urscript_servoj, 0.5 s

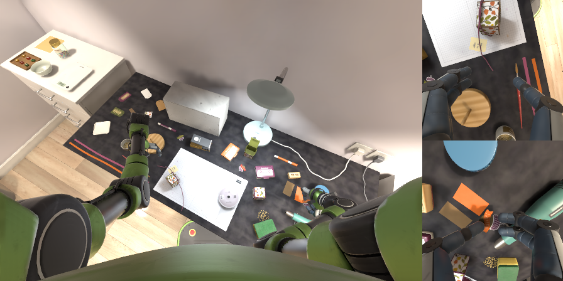R joints 68 -12 90 41 -80 83, 258 -461 64, 1 -1 -100, -93 -36 0, 20, tips 0 -21 129, 12 16 132, -12 16 130. L joints 10 17 64 -25 -110 -68, 473 309 110, -15 -23 -96, -65 75 -8, 73, tips 0 45 145, 12 -45 147, -12 -45 147. Torso joints 778. Base. Head 0 62. Camera 97 0 1015, 47 0 -88, 0 -100 0
servoj([1.1795, -0.2086, 1.5696, 0.7170, -1.3877, 1.4497]) # right
rq_move(214) # right
set_thumb([0.000, -0.021, 0.129]) # right
set_index([0.012, 0.016, 0.132]) # right
set_middle([-0.012, 0.016, 0.130]) # right
servoj([0.1828, 0.3005, 1.1085, -0.4375, -1.9138, -1.1876]) # left
rq_move(108) # left
set_thumb([0.000, 0.045, 0.145]) # left
set_index([0.012, -0.045, 0.147]) # left
set_middle([-0.012, -0.045, 0.147]) # left
set_torso([0.778])
set_base([0.000, 0.000, 0.0000])
set_head([-0.0005, 1.0807])

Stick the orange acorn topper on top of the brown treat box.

servoj([1.1680, -0.2532, 1.7618, 0.7044, -1.4950, 1.5577]) # right
rq_move(243) # right
set_thumb([0.000, -0.018, 0.127]) # right
set_index([0.012, 0.010, 0.129]) # right
set_middle([-0.012, 0.016, 0.129]) # right
servoj([0.1825, 0.3011, 1.1076, -0.4372, -1.9135, -1.1870]) # left
set_index([0.012, -0.044, 0.146]) # left
set_middle([-0.012, -0.045, 0.146]) # left
